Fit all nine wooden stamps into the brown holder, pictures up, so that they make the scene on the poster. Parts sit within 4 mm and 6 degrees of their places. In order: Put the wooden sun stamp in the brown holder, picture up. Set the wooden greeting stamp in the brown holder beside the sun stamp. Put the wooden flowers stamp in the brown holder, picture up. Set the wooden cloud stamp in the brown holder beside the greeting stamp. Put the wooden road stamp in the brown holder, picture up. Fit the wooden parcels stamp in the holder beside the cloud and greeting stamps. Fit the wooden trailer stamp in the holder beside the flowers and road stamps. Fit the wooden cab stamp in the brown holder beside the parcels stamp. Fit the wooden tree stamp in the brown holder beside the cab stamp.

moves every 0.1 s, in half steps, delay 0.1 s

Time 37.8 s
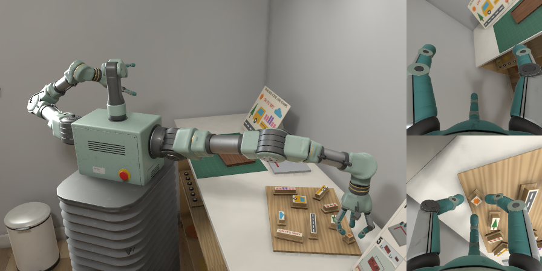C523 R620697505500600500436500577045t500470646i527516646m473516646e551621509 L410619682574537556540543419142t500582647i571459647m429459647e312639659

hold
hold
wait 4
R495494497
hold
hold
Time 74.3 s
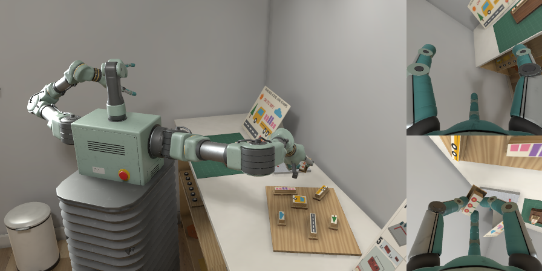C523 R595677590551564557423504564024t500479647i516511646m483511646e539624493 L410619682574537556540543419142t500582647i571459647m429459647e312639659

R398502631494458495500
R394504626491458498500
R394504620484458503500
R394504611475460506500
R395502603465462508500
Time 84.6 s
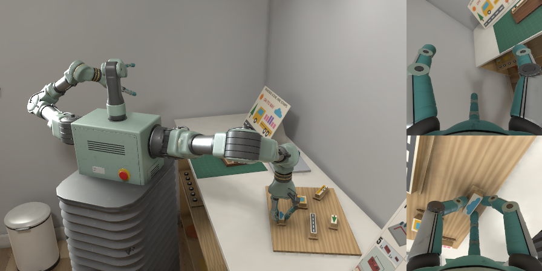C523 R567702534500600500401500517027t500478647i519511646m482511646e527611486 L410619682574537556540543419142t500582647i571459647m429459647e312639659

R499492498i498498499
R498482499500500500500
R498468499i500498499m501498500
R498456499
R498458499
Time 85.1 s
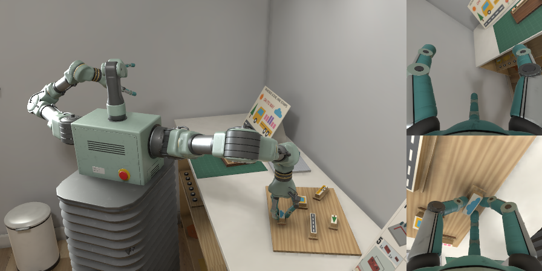C523 R567700534500600500401500516024t500478647i516510646m483511646e526610486 L410619682574537556540543419142t500582647i571459647m429459647e312639659

R499466498
R499480498e495498497
hold
R499494498
hold
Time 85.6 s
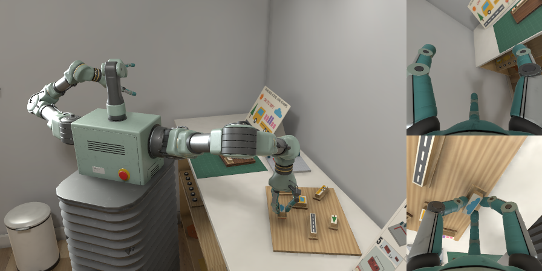C523 R567694534500600500401500516024t500478647i516510646m483510646e524607486 L410619682574537556540543419142t500582647i571459647m429459647e312639659

hold
Ri500498500m500497499
R498498499
hold
R496500499
Ri499499499m501499499
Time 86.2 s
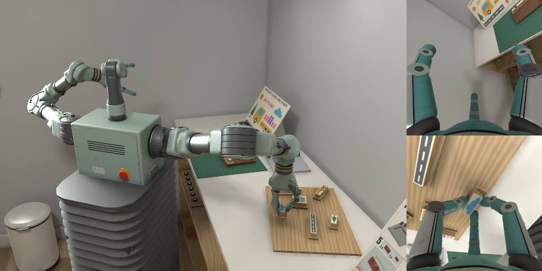C523 R567694534500600500401500516024t500478647i517510646m483510646e524607486 L410619682574537556540543419142t500582647i571459647m429459647e312639659

hold
hold
R498488501500498494500
R501478504498496486500
R508462520498494473500
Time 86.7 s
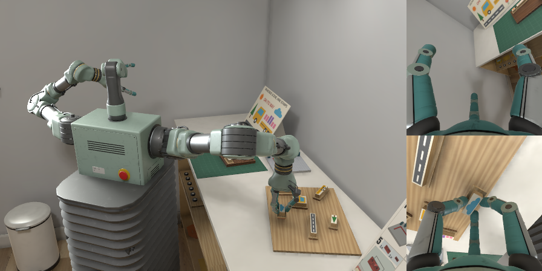C523 R567694534501600500401501516024t500478647i516510646m483510645e524607485 L410619682574537556540543419142t500582647i571459647m429459647e312639659

R518452540501490460500
R535450573506488450500
R548454603511486447500
R557464627519486451500e556532527
R555470642524484455500e571548533
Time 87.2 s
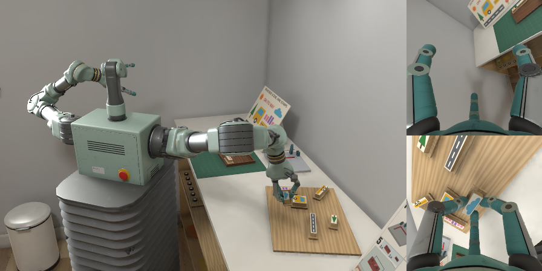C523 R572686544528596502404527510024t500478647i516510646m483510645e523605486 L410619682574537556540543419142t500582647i571459647m429459647e312639659

R547476649532484459500
R534478653535482462500
R515482654538482468500
R501482656540480473500
R485484657543478483500
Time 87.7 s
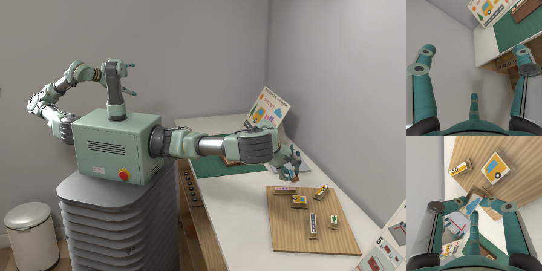C523 R583681576552582525415552507024t500478647i516510646m483510645e538616494 L410619682574537556540543419142t500582647i571459647m429459647e312639659

R474484656541476490500
R461484654531476505500
R452484652518476518500
R446486646501478531500
R440490639487480539500
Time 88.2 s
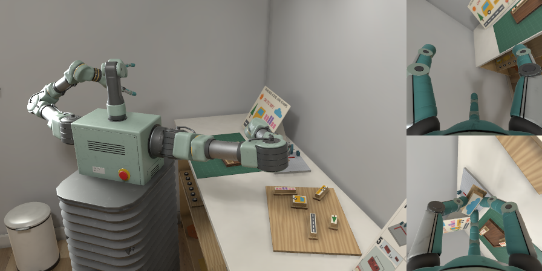C523 R578678609549570552416553507024t500478647i516510646m483510645e552629509 L410619682574537556540543419142t500582647i571459647m429459647e312639659

R435494630475482543500
R430500621468482541500
R426508614461484537500e533566705
R422518609454484535500e514542711
R420530601447486531500
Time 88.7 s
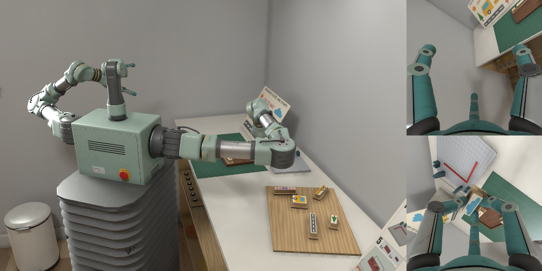C523 R565678636520588544404527489024t500478647i516510646m483510645e565643543 L410619682574537556540543419142t500582647i571459647m429459647e312639659

R423542592442488524500
R435554574444490517500
R450564555451492511500
R470568532468494505500
R484564515
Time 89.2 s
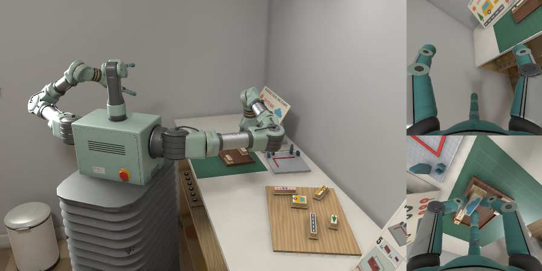C523 R550688654501600508403503475024t500478647i516510646m483510645e562646582 L410619682574537556540542419142t500582647i571459647m429459647e312639659

R495550504
R498534499
hold
R499506498500500500500
hold
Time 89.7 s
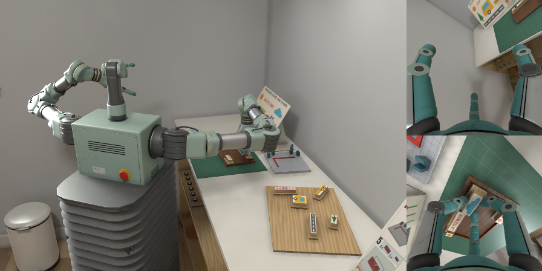C523 R548699656500600501403500474024t500478647i516510646m483510645e560650587 L410619682574537556540543419142t500582647i571459647m429459647e312639659

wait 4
R499496498
hold
hold
R501500498496500499500
R502502499491500497500
R501506502489500497500
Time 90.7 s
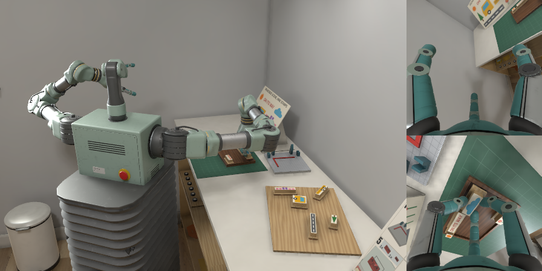C523 R548699656500600500404500474024t500478647i516510646m483510645e560650587 L410619682574537556540543419142t500582647i571459647m429459647e312639659

R499510502489500497500
R500508506
R503504510498500499500
R502502506504500501500
R499504498509500502500
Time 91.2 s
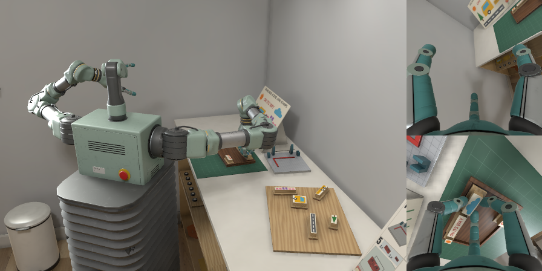C523 R549701657502600494403500474024t500478647i516510646m483510645e558649591 L410619682574537556540543419142t500582647i571459647m429459647e312639659

R500506492511500503500
R500506492511500503500
R500506494
R501502496
R501500496
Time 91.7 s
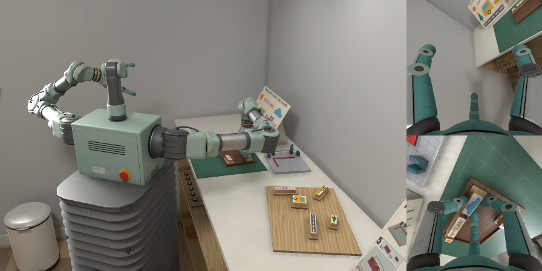C523 R549703657500600500404500474024t500478647i516510646m484510645e559651587 L410619682574537556540543419142t500582647i571459647m429459647e312639659

R503498495
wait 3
Rt500501500i500499500m500499500
Rt500499500i501500500m501500500
Rt500498500i502501500m499501500
Rt500497500i503502500m497501500
Rt500496500i504502500m496502500
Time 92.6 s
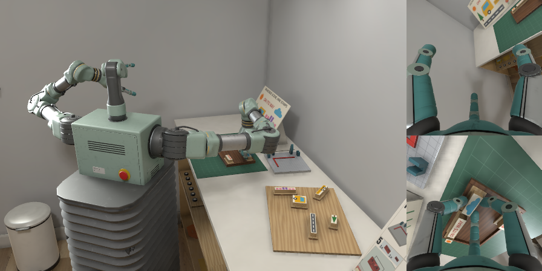C523 R549703656500600501404500474025t500477647i517511645m484511645e560652587 L410619682574537556540543419142t500582647i571459647m429459647e312639659

Rt500493500i507504501m492504501
Ri507503501m493503501
Ri506502501m494502501
hold
Ri502501500m498501500
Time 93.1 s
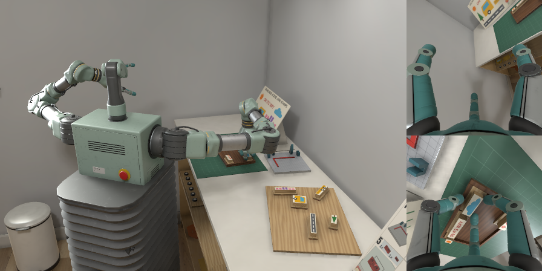C523 R549703656500600501404500474042t500469647i525515646m475515646e560652586 L410619682574537556540543419142t500582647i571459647m429459647e312639659

R498490499
R499480498
R501462496504500499500
R505442490511502497500
R512424478523504493500
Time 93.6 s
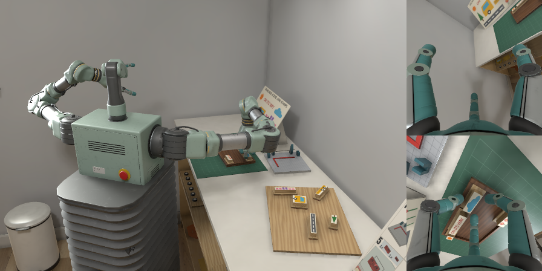C523 R549699656500600501404501474045t500469647i527515646m473515646e560651586 L410619682574537556540543419142t500582647i571459647m429459647e312639659

R521412460538508487500
R535412442551510481500
R548416423558510476500
R558424409556510473500
R566432399551512470500
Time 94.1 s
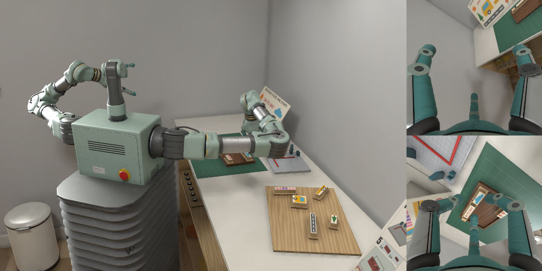C523 R556683647513594531403519482045t500469647i527516646m473515646e565647567 L410619682574537556540543419142t500582647i571459647m429459647e312639659

R568444392547512467500
R570456387540514465500
R571468382533514463500
R574480377526516461500
R576490371518518463500
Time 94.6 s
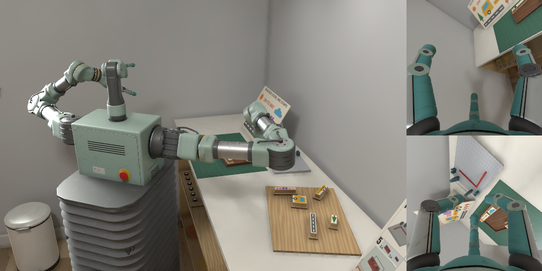C523 R572673625539575554411545501045t500469647i527516646m473515646e561637527 L410619682574537556540543419142t500582647i571459647m429459647e312639659

R576498364509520468500
R575502360499520475500
R574506357488520483500
R571510355481522491500
R566510353473522502500
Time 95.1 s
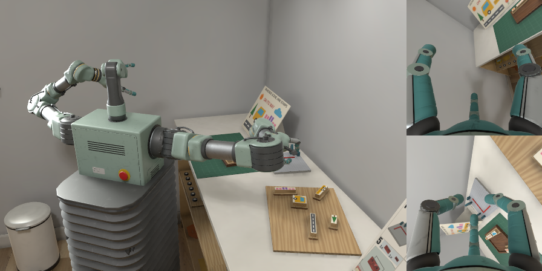C523 R588673597559564549423562514045t500469647i527516646m473515646e546624501 L410619682574537556540543419142t500582647i571459647m429459647e312639659

R557512349470522511500
R548512348468520520500
R537516347468520526500
R525518348470520532500
R509522349472518538500
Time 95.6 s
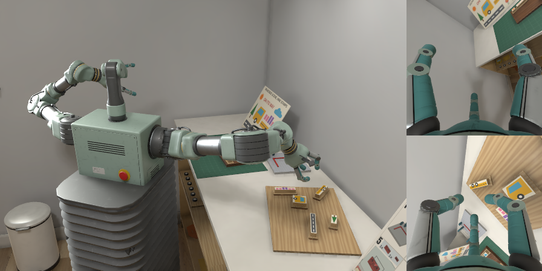C523 R599677565557578525418556513045t500469647i527516646m473515646e533613491 L410619682574537556540543419142t500582647i571459647m429459647e312639659

R495528351473518544500
R482536357477516549500
R472544364483516553500
R471552381487514554500
R474556406489514553500
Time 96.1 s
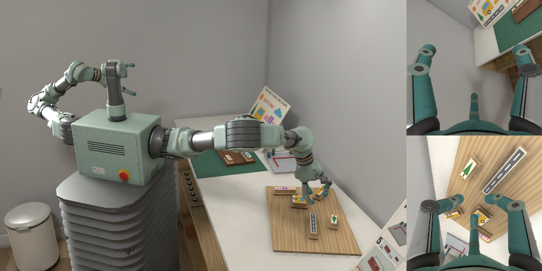C523 R597684537534594506407532515045t500469647i527516646m473515646e527604490 L410619682574537556540543419142t500582647i571459647m429459647e312639659

R480556435493510546500
R488550460495508539500
R494542479497506526500
R497530490498504515500
R497520497e513518502
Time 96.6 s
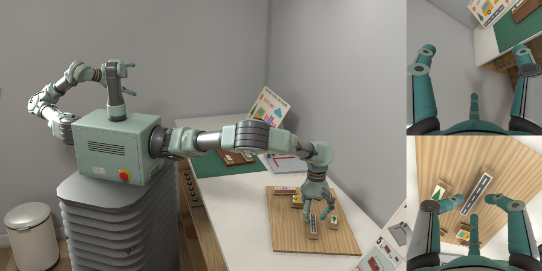C523 R593696523501600500402501522045t500469647i527516646m473515646e534607494 L410619682574537556540543419142t500582647i571459647m429459647e312639659

hold
hold
hold
hold
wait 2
R498506499t500509500i493496500m507496500
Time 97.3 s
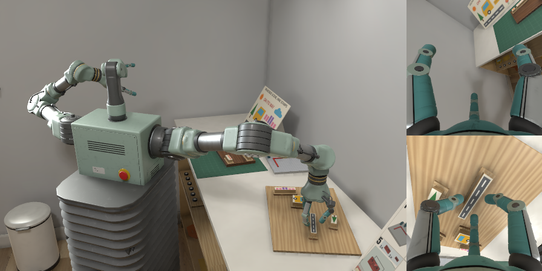C523 R592698523500600500403500522045t500469647i527516646m473515646e535610494 L410619682574537556540543419142t500582647i571459647m429459647e312639659

R496514499t500502499i498499499m502499499
R496520499t500503499i496498499m504498499
R498520499t500505500i496498500m504498500
Rt500503501i497498501m503499501
Rt500504501i497498501m503498501
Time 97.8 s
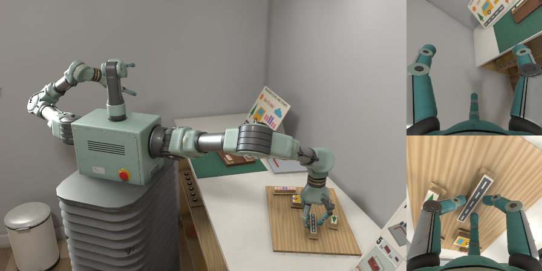C523 R592701523500600500403500522034t500475646i522513646m478513646e536611494 L410619682574537556540543419142t500582647i571459647m429459647e312639659

Rt500501500i500499500m500499500
Rt500504499i496498499m504498499
R498492501
R498482501m503498499
R498468499t500504499i498498499
R498456499m501498499
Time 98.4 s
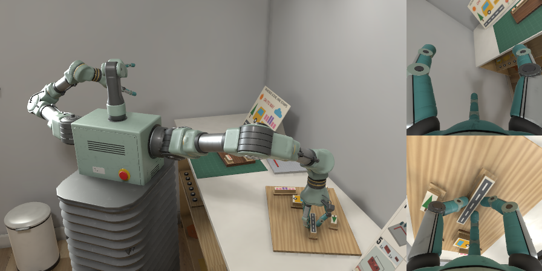C523 R592701523500600500403500522026t500479647i517511646m482511646e536611494 L410619682574537556540543419142t500582647i571459647m429459647e312639659

R498456499i499497499
R498464499m501497499
R498478499
hold
hold
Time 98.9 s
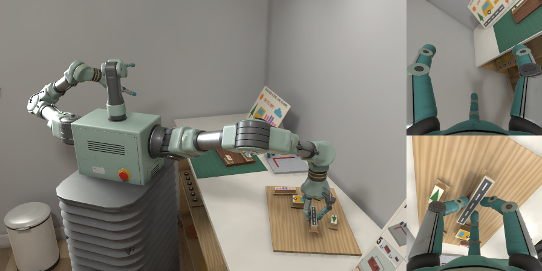C523 R592694523500600500403500522025t500479647i517511646m482511646e534607495 L410619682574537556540543419142t500582647i571459647m429459647e312639659

hold
R498488499500498494500
R497478503502496485500
R499462517504494472500
R502452535507490460500
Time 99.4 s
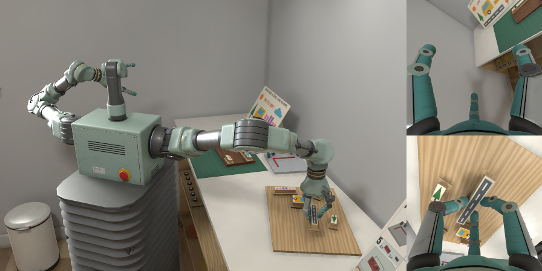C523 R592693523504600500402504521025t500479647i517511646m482511646e533606494 L410619682574537556540543419142t500582647i571459647m429459647e312639659

R506446569510488451500e458488471
R510448602513486446500e472498477
R513454632519484446500
R511460647523484451500i500497500m500498500
R503470654527484458500
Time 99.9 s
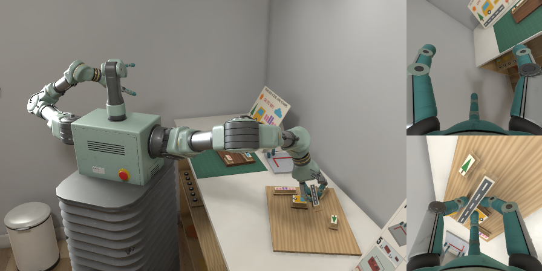C523 R595683542538592510408537514025t500479647i517511646m482511646e526604489 L410619682574537556540543419142t500582647i571459647m429459647e312639659

R492476655531484465500
R480480656533482471500
R468482656536482474500
R454484654536480481500
R446486652535480485500
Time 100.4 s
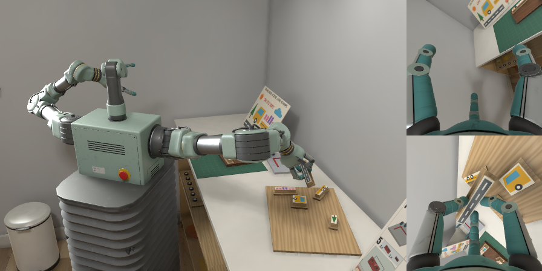C523 R594678575555576534417554514025t500479647i518510646m482511646e534613492 L410619682574537556540543419142t500582647i571459647m429459647e312639659

R436488649533480492500
R427490645532480497500
R420490643529478506500
R414488639522478512500
R411488635513478521500
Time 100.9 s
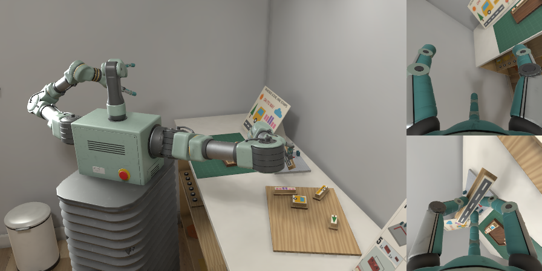C523 R580676607551564558417553514025t500479647i518510646m482511646e547626501 L410619682574537556540543419142t500582647i571459647m429459647e312639659

R406490633502478527500
R405492629491480532500
R402494624483480532500
R400496618476482532500
R399498614472482531500e535556692
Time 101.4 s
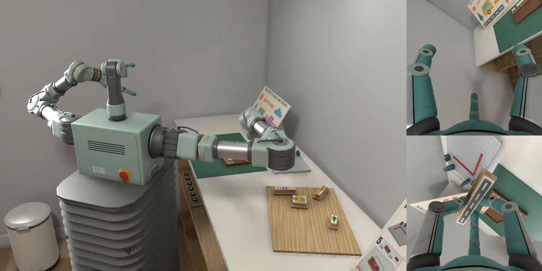C523 R561675634528573562407536500025t500479647i518510646m482511646e561637527 L410619682574537556540543419142t500582647i571459647m429459647e312639659

R397504610465484529500
R397510608460486527500
R394518605454488522500
R393526601449488518500
R395536594445490512500
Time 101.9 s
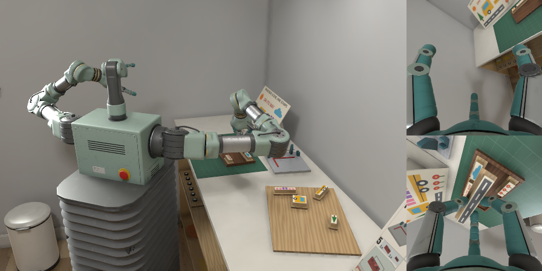C523 R539678657506591541402514484025t500479647i518510646m482511646e565646567 L410619682574537556540543419142t500582647i571459647m429459647e311639659

R403546586442490509500
R418556569445492504500
R438564552452492502500
R462566532470494499500
R480562517
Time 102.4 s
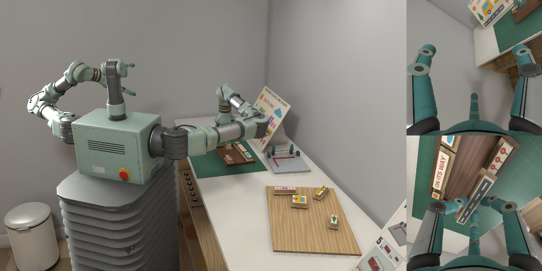C523 R522690672499600504403500475025t500479647i518510646m482511646e552643604 L410619682574537556540542419142t500582647i571459647m429459647e311639659

R493550504
R498534499500500500500
R499518498
hold
hold
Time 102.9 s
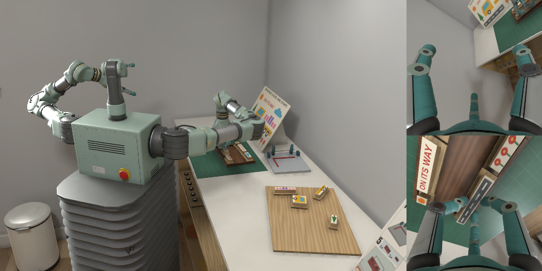C523 R520699673500600500403500474025t500479647i518510646m482511646e548648609 L410619682574537556540543419142t500582647i571459647m429459647e311639659

hold
hold
R501500496498500501500
R499502496496502501500
R499508496494502500500
R498510499
